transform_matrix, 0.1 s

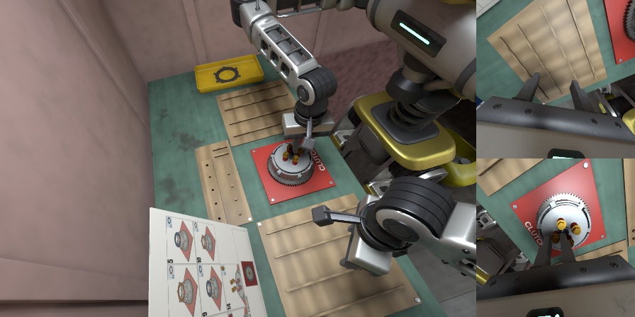R 289 3 92, 0 0 -100, 98 -22 0, 18. L 309 273 127, 0 0 -100, -67 -74 0, 60. Base. Camera 505 312 599, -7 -54 -84, -96 26 -9
right matrix: 0.221 0.975 -0.003 0.289 0.975 -0.221 -0.001 0.003 -0.002 -0.003 -1.000 0.092; gripper: 0.018
left matrix: 0.743 -0.669 0.000 0.309 -0.669 -0.743 -0.001 0.273 0.001 0.001 -1.000 0.127; gripper: 0.060
base: 0.000 0.000 0.000

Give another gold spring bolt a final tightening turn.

right matrix: 0.214 0.977 -0.003 0.290 0.977 -0.214 -0.001 0.003 -0.001 -0.003 -1.000 0.092
